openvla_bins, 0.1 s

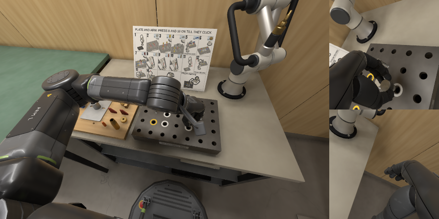R 477 59 248, 4 60 80, 37 -75 54, 96, tips 15 -12 123, 21 106 124, 4 106 125, -13 107 122, -28 104 102. L 99 45 449, 4 60 80, -81 48 -32, 17, tips 16 -29 124, 24 -60 125, 6 -62 126, -10 -43 56, -22 -42 51. Base. Head 12 44. Camera 493, -4 -60 -80

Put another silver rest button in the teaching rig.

128 128 128 128 128 128 255 128 128 128 128 128 128 128 128 128 128 128 128 128 128 128 128 129 129 128 128 128 5 128 128 128 128 128 128 128 128 128 128 128 128 128 128 128 128 128 128 128 128
